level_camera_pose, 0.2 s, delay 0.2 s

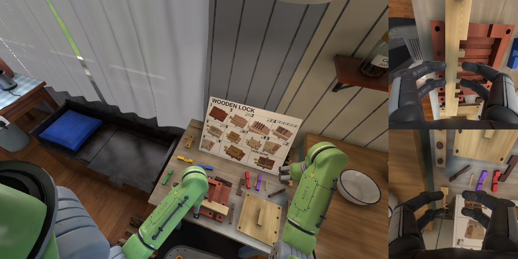R 401 699 294, 8 98 15, -97 4 25, 30, tips 18 -23 130, 18 23 131, -18 23 131, -18 -23 130. L 10 785 246, 4 99 10, 35 -10 93, 25, tips 18 22 130, 18 -20 129, -18 -20 130, -18 21 130. Base. Camera 1661, 0 78 63, 100 0 0
R600675324508598515403504525030t500500500i500500500m500500500r500500500 L503696312504599510535490593025t500500500i500500500m500500500r500500500 B500500500

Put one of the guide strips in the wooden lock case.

Ri500501500m500501500r500501500 L503697311504599510536489593010t500491496i500515492m500517492r500482489
